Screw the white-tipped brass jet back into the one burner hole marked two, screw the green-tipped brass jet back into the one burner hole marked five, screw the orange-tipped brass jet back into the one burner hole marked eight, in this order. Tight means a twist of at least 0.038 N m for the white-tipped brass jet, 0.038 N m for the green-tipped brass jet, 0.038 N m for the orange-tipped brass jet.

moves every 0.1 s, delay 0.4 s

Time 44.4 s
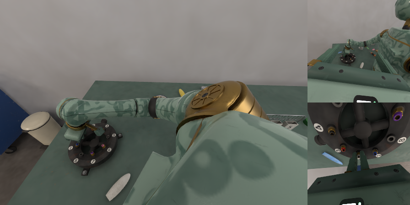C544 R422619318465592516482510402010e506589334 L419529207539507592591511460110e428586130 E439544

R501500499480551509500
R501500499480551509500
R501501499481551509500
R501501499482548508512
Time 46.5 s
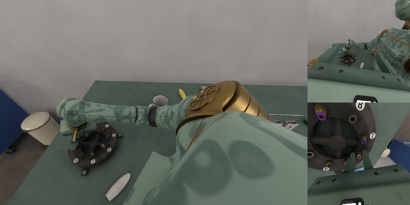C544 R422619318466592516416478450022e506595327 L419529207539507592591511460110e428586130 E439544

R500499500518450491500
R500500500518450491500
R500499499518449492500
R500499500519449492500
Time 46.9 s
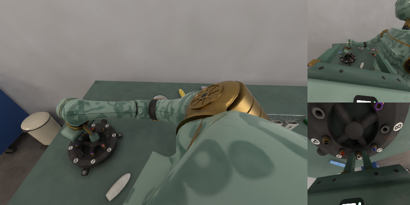C544 R422619318465592516472507404022e506591333 L419529207539507592591511460110e428586130 E439544

R501499500519450492500
R501499500518450492500
R500500500518450491500e500494504
R500499500519450492500
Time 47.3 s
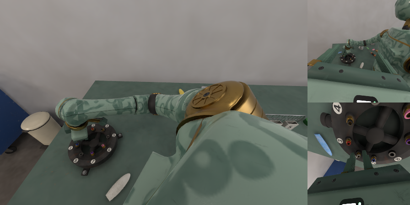C544 R422619318466593516546531417022e506586337 L419529207539507592591511460110e428586130 E439544

R500500499519450492500
R500499500519450492500
R500499500518450492500
R501500500518449491500
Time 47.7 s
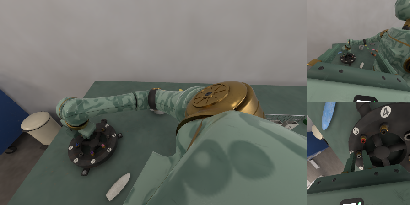C544 R422619318466593516591537480022e506582339 L419529207539507592591511460110e428586130 E439544

R501499500519449491500
R501499500519450492500
R500499500518450492500
R500500500517453492500
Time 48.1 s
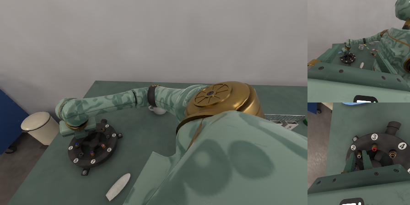C544 R422619318465592516580520556022e505579341 L419529207539507592591511460110e428586130 E439544

R500500500511471495500
R500499499504489499500
R501499499
R501500500500500500487
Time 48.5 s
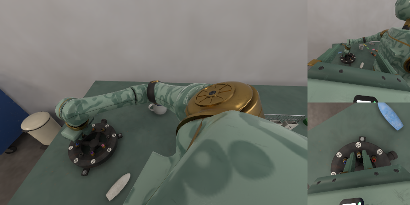C544 R422619318466593516520490597022e505576343 L419529207539507592591511460110e428586130 E439544

hold
hold
R500500499500500500497
R500500499499500500497
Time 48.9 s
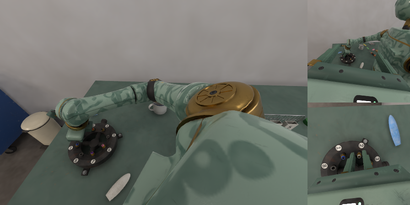C544 R422619318465592516493480598022e505575344 L419529207539507592591511460110e428586130 E439544

R500500499499500500497
hold
hold
R500500499492521504500e500506497
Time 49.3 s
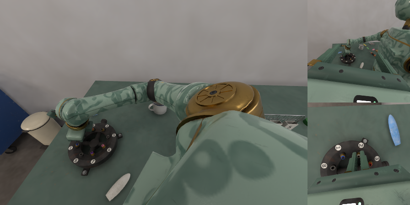C544 R422619318466592517493480598010e505575344 L419529207539507592591511460110e428586130 E439544

R500500499485542507500
R500500499481550508500
R500500499481550509500
R500500499481551509500
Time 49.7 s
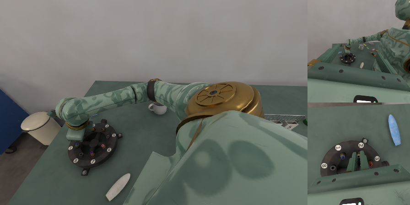C544 R422619318466592516497482598010e505575344 L419529207539507592591511460110e428586130 E439544

R500500499481551508500e501510494
R500500499480551508500
R500500499480551509500
R500500499481550509500
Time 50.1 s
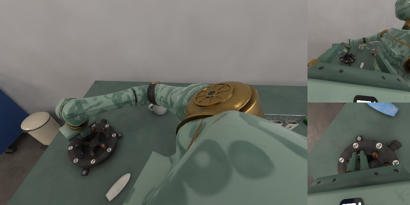C544 R422619318465592517564510576010e505577342 L419529207539507592591511460110e428586130 E439544

R500500499481550509500
R500500499481551508500
R500500499481551508500e500511492
R499500499481551509500
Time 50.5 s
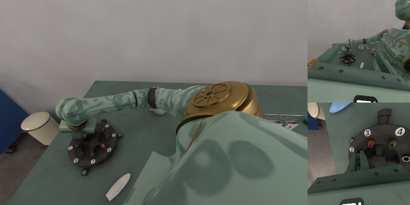C544 R422619318466592516594534507010e505581340 L419529207539507592591511460110e428586130 E439544

R499500499481550509500
R499500499481550509500
R499500500480551509500
R499500500481551509500e501512490
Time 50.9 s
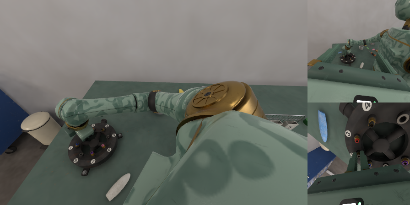C544 R422619318466593517566536434010e506584338 L419529207539507592591511460110e428586130 E439544

R499500500481551509500
R499500500481551509500
R499500500481550509500
R499500500481550509500
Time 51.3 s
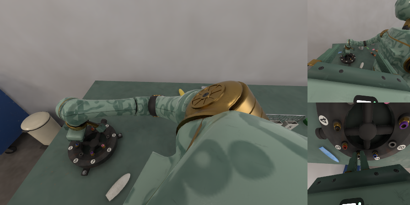C544 R422619318466593516498517401010e506588335 L419529207539507592591511460110e428586130 E439544

R499500500481551509500e500513484
R500500500481551509500
R500500500481551509500
R500500500481551509500
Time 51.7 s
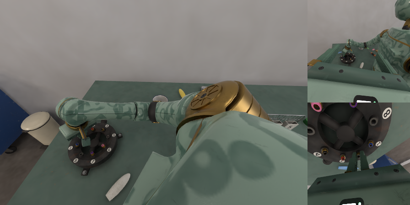C544 R422619318466593516431487429010e506593331 L419529207539507592591511460110e428586130 E439544

R500501500482547508512
R500501500489529505500
R500500500496511502500
R500499501
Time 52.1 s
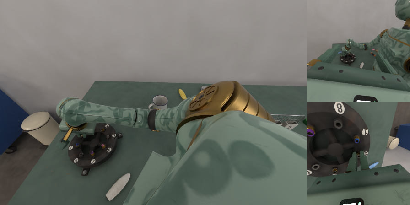C544 R422619318466593516406465501010e505598324 L419530207539507592591511460110e428586130 E439544

hold
hold
hold
R500499500508479497500
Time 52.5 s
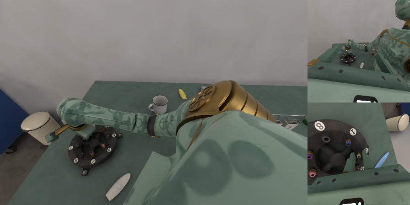C544 R422619318466593516416462538022e505601319 L419529207539507592591511460110e428586130 E439544

R500499500515458493500
R501499500518450491500
R501500500518450492500
R500500500518450492500
R500499500519450492500
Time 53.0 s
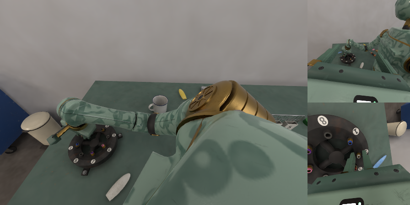C544 R422619318465592516409463517022e505601320 L419529207539507592591511460110e428586130 E439544

R501499500519450492500
R501499500518450491500
R500499500518450491500
R500500500518449491500
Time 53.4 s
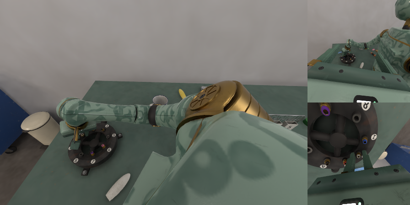C544 R422619318466592516421481442022e506595328 L419529207539507592591511460110e428586130 E439544

R500500500519449492500
R501499500519450492500
R501499499518450492500
R500499499518450492500
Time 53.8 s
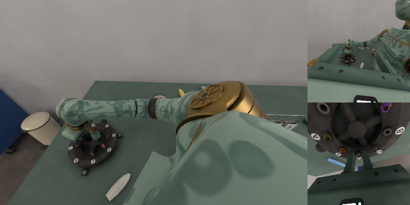C544 R422619318466593516482510402022e506590333 L419529207539507592591511460110e428586130 E439544

R500500500519450491500
R500499500519450491500e499494505
R501499500518450492500
R500499500518450492500
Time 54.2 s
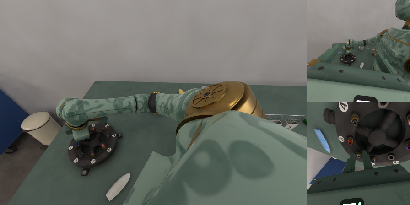C544 R422619318465592516554534423022e506586337 L419529207539507592591511460110e428586130 E439544

R500500500519449492500
R500500500519450492500
R501499500519450492500
R501499499518450491500
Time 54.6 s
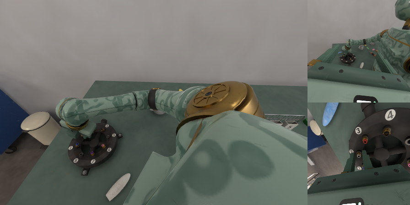C544 R422619318466592516593536490022e506582339 L419529207539507592591511460110e428586130 E439544

R500499500518450491500
R500500500519450492500
R501500500519449492500
R501499500517453492500
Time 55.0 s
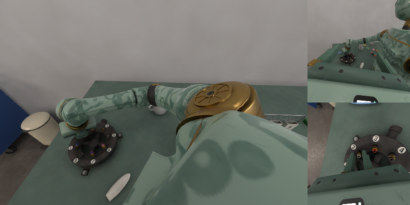C544 R422619318465592516575517564022e505579342 L419529207539507592591511460110e428586130 E439544

R500499500510471495500
R500500500504489498500
hold
R500499499500500501487
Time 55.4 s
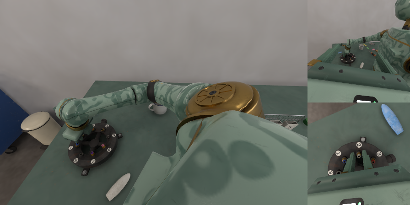C544 R422619318466592517511486598022e505576343 L419529207539507592591511460110e428586130 E439544

hold
hold
R501500499500500500497
hold
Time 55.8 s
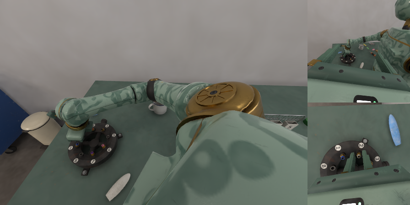C544 R422619318466593516493480598022e504574344 L419529207539507592591511460110e428586130 E439544

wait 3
R501500499492521503500e500506497
R501500499484542506500
R501500499481550508500
R501500499481550509500
R500500499481551509500
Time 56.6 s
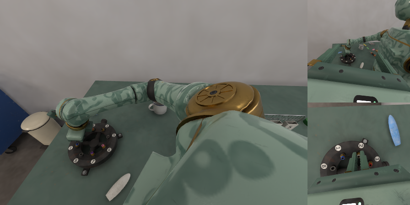C544 R422619318465592517493480598010e505574344 L419529207539507592591511460110e428586130 E439544

R500500499480551508500
R500500499480551508500e501510494
R500500499481550508500
R500500499481550509500
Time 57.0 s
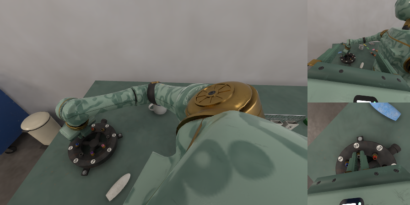C544 R422619318465592517556507582010e505577342 L419529207539507592591511460110e428586130 E439544

R500500499481551509500
R500499499481551508500
R500499499481551508500e500510492
R499499499481551509500
